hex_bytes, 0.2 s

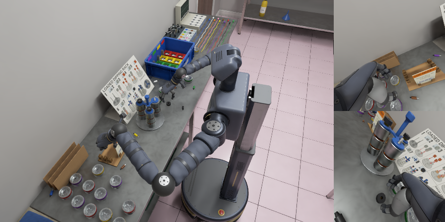R -39 1241 1250, 0 100 0, -95 0 -32, 51, tips 15 14 125, 24 80 126, 6 80 125, -10 40 66, -22 39 60. L -341 1053 730, 3 99 10, 98 0 -20, 42, tips 15 -18 124, 23 -75 125, 6 -76 125, -10 -40 66, -21 -39 59. Base. Camera 1305, -3 74 67, 100 4 0

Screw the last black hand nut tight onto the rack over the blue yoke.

80D7F48E88008008008BA7FF8518008007E48008017E68018008008008008008008008008008008008008F1800800800800800800800800800800800800800800800800800800
